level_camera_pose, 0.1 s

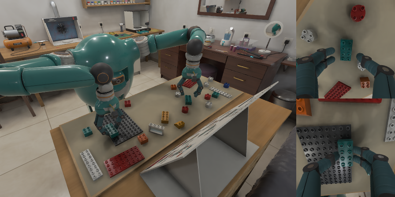R -158 437 440, -2 100 -3, -81 -4 -58, 25, tips 0 -21 145, 12 22 146, -12 22 146. L 206 421 671, 3 100 -1, -99 3 14, 48, tips 0 33 146, 12 -32 147, -12 -32 147. Base. Camera 1334, -1 56 83, 100 2 0
R461609360498600497419496442025t500500500i500500500m500500500 L551605418503600499401503514048t500500500i500500500m500500500 B500500500

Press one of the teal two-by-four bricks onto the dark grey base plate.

R461611360498600497419496442010t500527487i500477491m500477491
